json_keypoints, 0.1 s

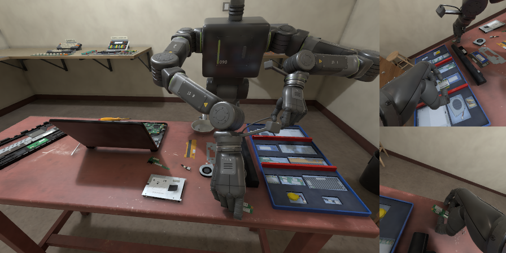R 717 -17 5, 5 25 -97, 98 -21 -1, 19, tips 16 23 106, 17 70 107, 6 43 74, -10 40 66, -21 39 60. L 448 131 75, 0 -26 -97, -100 -3 1, 12, tips 17 -27 107, 18 -64 108, 6 -44 68, -10 -42 60, -21 -40 54. Base. Camera 976 -108 399, -84 -10 -54, -11 99 -2
{"right": {"points": [711.2, -46.9, 120.6, 697.7, -12.7, 4.7, 735.8, -20.8, 4.4], "thumb": [16.5, 22.8, 106.2], "index": [17.2, 70.1, 107.5], "middle": [6.4, 43.5, 74.0], "ring": [-9.9, 39.9, 65.7], "little": [-21.1, 38.8, 59.6]}, "left": {"points": [448.7, 161.8, 190.9, 432.3, 130.2, 75.2, 464.4, 131.1, 74.8], "thumb": [17.3, -27.1, 106.9], "index": [17.9, -64.4, 108.1], "middle": [6.5, -44.1, 67.8], "ring": [-10.3, -41.9, 59.7], "little": [-21.3, -40.5, 54.1]}, "base": [0.0, 0.0, 0.000]}

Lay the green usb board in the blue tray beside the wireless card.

{"right": {"points": [711.0, -47.7, 114.2, 697.5, -13.6, -1.7, 735.6, -21.7, -2.0], "thumb": [16.9, 23.2, 106.2], "middle": [6.3, 43.6, 73.3], "ring": [-10.0, 40.6, 64.9], "little": [-20.8, 38.8, 59.6]}, "left": {"points": [448.8, 161.5, 191.0, 434.0, 130.2, 75.2, 462.8, 131.0, 74.8], "thumb": [16.8, -29.0, 105.4], "index": [18.1, -60.7, 106.5], "middle": [6.5, -44.1, 67.4], "ring": [-10.4, -41.9, 59.6], "little": [-20.8, -40.5, 54.2]}}
